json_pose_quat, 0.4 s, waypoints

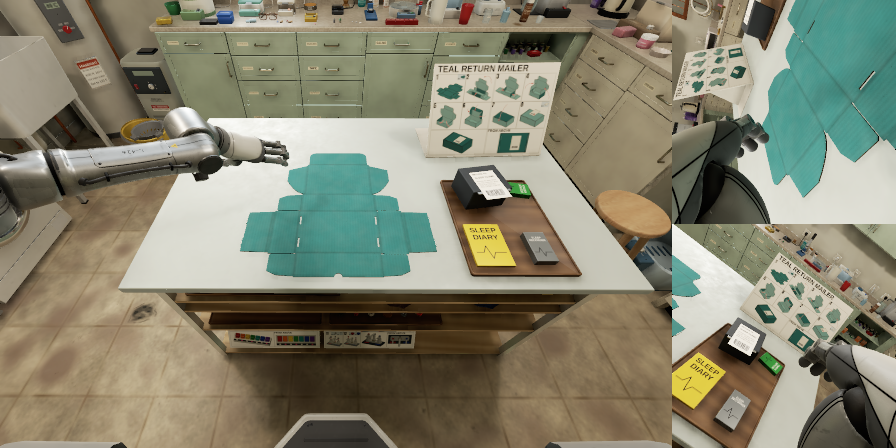R 393 -568 1131, 0 0 -100, 100 0 0, 104, tips 6 -39 115, 25 142 112, 7 143 113, -12 143 108. L 783 236 930, 53 18 -83, -22 97 7, 104, tips 6 38 116, 25 -142 112, 7 -143 112, -12 -143 108. Base. Head 0 50. Camera 131 -1 1453, 64 0 -77, 0 -100 0
{"right": {"position": [0.393, -0.568, 1.131], "rotation": [0.001, -0.707, -0.707, 0.000], "gripper": 0.104, "thumb": [0.006, -0.039, 0.115], "index": [0.025, 0.142, 0.112], "middle": [0.007, 0.143, 0.113], "ring": [-0.012, 0.143, 0.108]}, "left": {"position": [0.783, 0.236, 0.930], "rotation": [0.288, -0.095, 0.951, 0.066], "gripper": 0.104, "thumb": [0.006, 0.038, 0.116], "index": [0.025, -0.142, 0.112], "middle": [0.007, -0.143, 0.112], "ring": [-0.012, -0.143, 0.108]}, "base": [0.000, 0.000, 0.000], "head": [-0.001, 0.874]}

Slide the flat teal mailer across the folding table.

{"right": {"position": [0.395, -0.565, 1.130], "rotation": [-0.001, -0.704, -0.710, 0.003], "index": [0.025, 0.141, 0.113], "middle": [0.007, 0.142, 0.113], "ring": [-0.012, 0.143, 0.109]}, "left": {"position": [0.734, 0.279, 0.916], "rotation": [0.141, -0.160, 0.972, 0.095], "thumb": [0.005, 0.039, 0.115], "ring": [-0.011, -0.143, 0.108]}}
